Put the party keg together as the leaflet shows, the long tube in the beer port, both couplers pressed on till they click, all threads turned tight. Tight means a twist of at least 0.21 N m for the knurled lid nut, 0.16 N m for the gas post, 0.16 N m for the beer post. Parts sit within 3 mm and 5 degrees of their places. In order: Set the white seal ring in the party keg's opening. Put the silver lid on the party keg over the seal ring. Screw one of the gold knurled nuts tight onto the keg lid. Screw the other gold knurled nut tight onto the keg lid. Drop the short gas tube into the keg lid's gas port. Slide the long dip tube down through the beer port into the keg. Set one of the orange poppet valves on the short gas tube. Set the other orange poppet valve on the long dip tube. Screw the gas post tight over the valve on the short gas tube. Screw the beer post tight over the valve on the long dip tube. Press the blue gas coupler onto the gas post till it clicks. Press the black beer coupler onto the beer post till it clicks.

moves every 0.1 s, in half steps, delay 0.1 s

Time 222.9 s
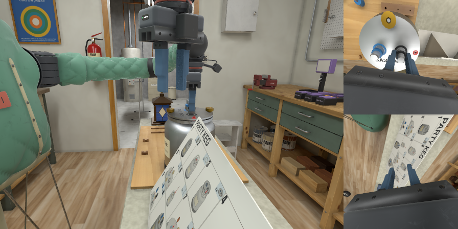C516 R500513337499600500576500565034e436421234 L518542412500600500484500401026e471510527

L499502499499608501500
L497502500501592501500
L497502500500572500500
L499502499499544501500
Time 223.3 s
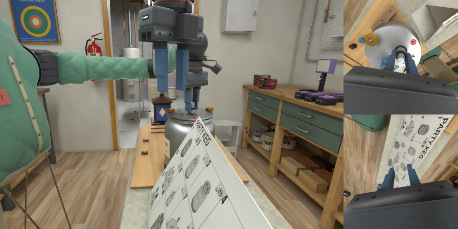C516 R500513337499600500576500565034e437420234 L518542412500600500421500438026e471511526

hold
hold
L497502500500500500500
L497502500500500500510
L497502500500500500508
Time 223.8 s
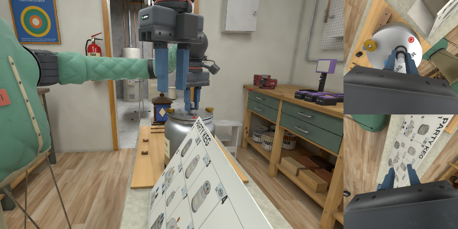C516 R500513337499600500576500565034e437420234 L518542412500600500414500449026e471512526

hold
hold
L497494497500498500500
L497494497500478500500
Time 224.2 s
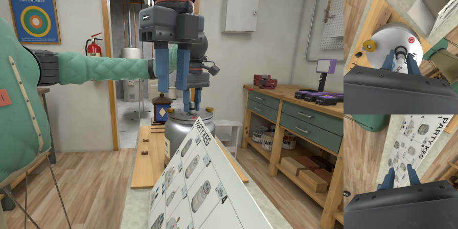C516 R501513337499600500576500565034e437420234 L518543412500600500414500449034e471512526

L499496499500452500500e504498496
L499496499500424500500
L499496499500404500500
L499494499500394500500e503492497
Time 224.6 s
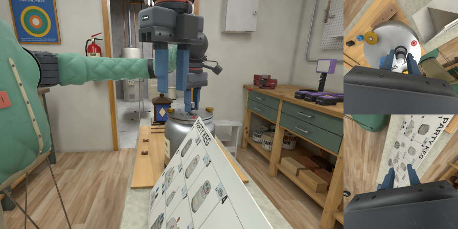C516 R500513337499600500576500565034e436421234 L518543412500600500437500422034e471511526

L497496500500390500500
L497494500501392499500
L499498499501390499500
L499496499500392500500e504496496
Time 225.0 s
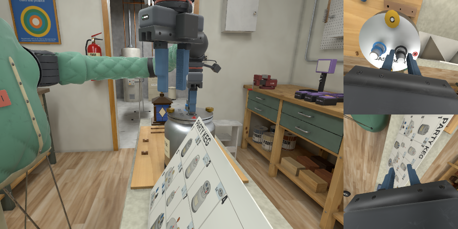C516 R500513337499600500576500565034e437420234 L518542412500600500514500401034e471509527

L497498497500390500500
L497498500500392500500
L497496500500394500500
L497496500500390500500e504494496
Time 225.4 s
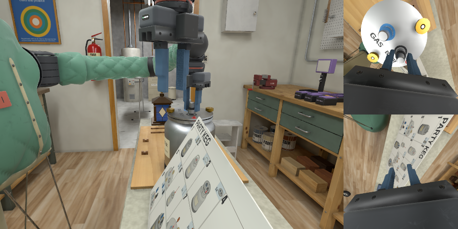C516 R501513337499600500576500565034e436421234 L518542411500600500583500444034e471509527

L499498499500390500500
L499498499501390499500
L497498500500392500500e503498494
L499496499500392500500
